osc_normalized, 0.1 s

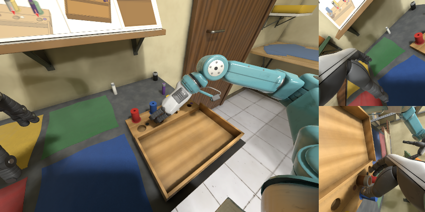R 488 -201 63, 52 19 -84, -31 95 2, 50, tips 15 14 125, 22 79 125, 4 79 125. L 461 105 187, 0 0 -100, -100 0 0, 96, tips 15 12 123, 21 -106 124, 4 -106 125. Base. Head -32 42. Camera 249 -44 360, 63 -39 -67, -53 -85 0

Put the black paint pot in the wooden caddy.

[0.010, -0.004, 0.078, -0.008, -0.014, -0.014, -0.05, 0.000, 0.000, 0.000, 0.000, 0.000, 0.000, 0.000, 0.000, 0.000, 0.000, 0.000, 0.000, 0.000, 0.000, 0.000, -1.00, 0.000, 0.000, 0.000, 0.000, 0.000, 0.000, 0.000, 0.000, 0.000, 0.000, 0.000, 0.000, 0.000, 0.000]
